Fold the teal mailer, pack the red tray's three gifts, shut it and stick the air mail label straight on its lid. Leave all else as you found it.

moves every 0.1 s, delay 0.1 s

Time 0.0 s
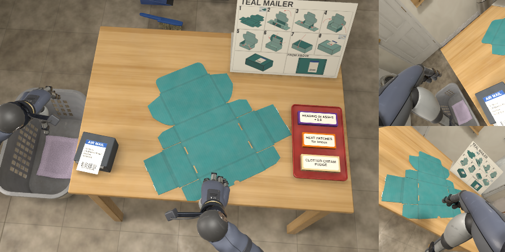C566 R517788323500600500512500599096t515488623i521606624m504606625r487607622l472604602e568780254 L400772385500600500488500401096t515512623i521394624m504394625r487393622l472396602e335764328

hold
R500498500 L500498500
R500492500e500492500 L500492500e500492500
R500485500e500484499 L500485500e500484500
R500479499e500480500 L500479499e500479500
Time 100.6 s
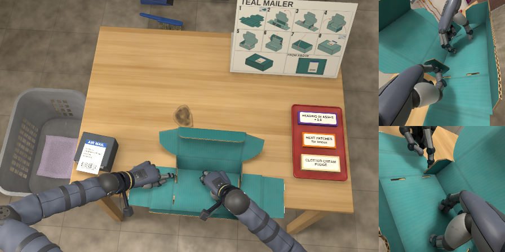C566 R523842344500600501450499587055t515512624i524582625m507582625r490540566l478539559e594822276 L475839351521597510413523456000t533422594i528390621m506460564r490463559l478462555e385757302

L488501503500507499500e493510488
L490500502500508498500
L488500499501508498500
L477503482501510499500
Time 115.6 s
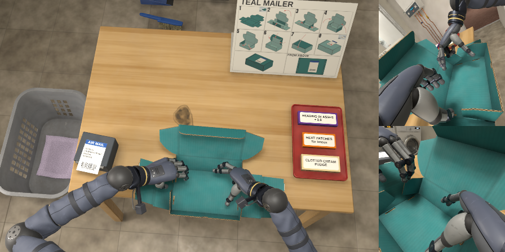C566 R532827343446584493474492596096t515488623i524605625m506606625r490540566l478539559e604821261 L494818345524597505412524460055t515488625i521418626m504418625r488418621l473416609e391787297

R519488500492511528500 L539542498498485513500
R519491500492510528500e492505471 L536545497498485513500
R518494500492510528500e486507472 L526537498498489509500
R517496500492510528500 L513527498499494505500
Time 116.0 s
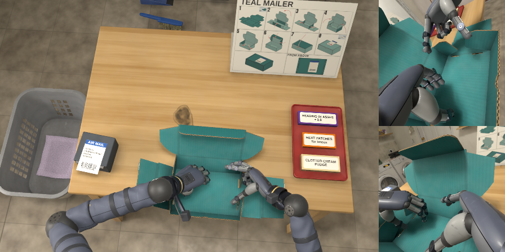C566 R540820344416554496493496600096t515488623i524605625m506606625r490540566l478539559e603823248 L511834344504600504420506440055t515488625i521418626m504418625r488418621l473416609e413802306

R516497500492510528500 L504520499
R514498499492510526500 L500517499
R508499500495506516500 L499513500
R503501501
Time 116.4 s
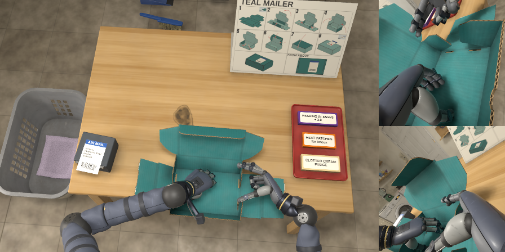C566 R546816344401515507508508599096t515488623i524605625m506606625r490540566l478539559e595825238 L515842343500600504423502436056t514490624i521418626m504418625r488418621l473416609e419806306

R500501502499500500500 Lt502498500
hold
hold
R498505502 Lt502496501
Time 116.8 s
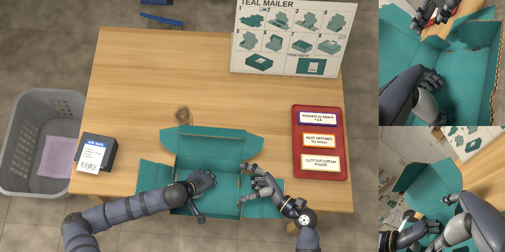C566 R547816343401510508509510599096t515488623i524605625m506606625r490540566l478539559e594826237 L515842343499600503423501436057t514490624i521419625m504418625r488418621l473416609e419806306

R496510503 Lt503496501
R497511502
R499510501 Lt503495501
R499509497
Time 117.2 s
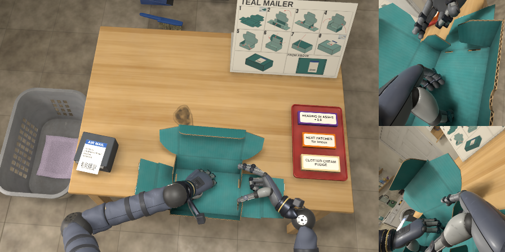C566 R546819344401511508509510599096t515488623i524605625m506606625r490540566l478539559e593826237 L515842343499600503423501436057t514490624i521418625m504418625r488418621l473416609e420806306

R498509493 Lt503495501
R498507491 Lt504494501
R497505491 Lt504494500
R497505491
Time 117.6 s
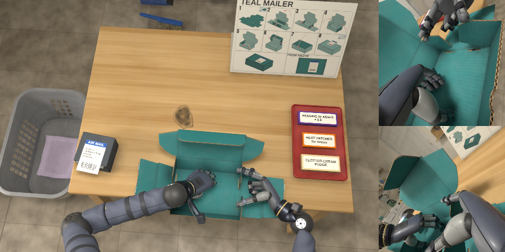C566 R545822341401510508509510599096t515488623i524605625m508606625r490540566l478539559e591826234 L515842343498600503423501436056t514489625i521418625m504418625r488418621l473416609e420806306

R498505492500500500500
R500507495504500500500m498500500 Lt504494500
R500509498509500499500
R500511500511500499500m497500500 Lt504493500i499500500
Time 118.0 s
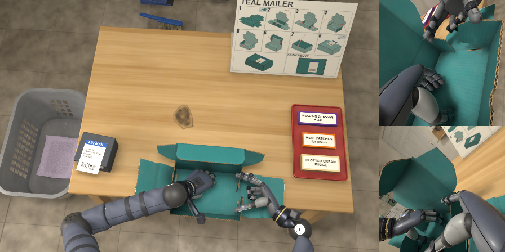C566 R544824337401510509509507599096t515488623i524605625m508606625r490540566l478539559e589826229 L515842343499600503423501436056t514489624i521418625m504418625r488418621l473416609e419806306

R500511501511500499500
R498510502508500499500
R496509502504500499500t493500500 Lt505493501
Rt490499500 Li500501500
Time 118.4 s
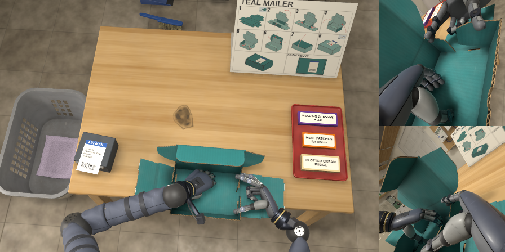C566 R544827337401510511510491599096t523489623i524605625m507606625r490540566l478539559e583827229 L515842343499600503423501436056t514489624i521417625m504418625r488418621l473416609e419806306

R499507502t487498499
Rt484497498
Rt482496498m497501500
Rt481497498
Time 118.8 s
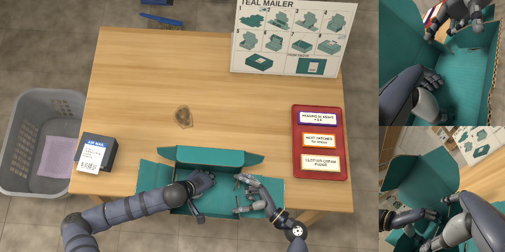C566 R543827337401510511510490599096t524490624i524605625m507606625r490540566l478539559e582828229 L514842343498600503423501436055t515488625i521418625m504418625r488418621l473416609e420806307

R501507500t482497498
R501507499t479498497 Lt505493500i501500500
Rt478497497
R501508501t477498497
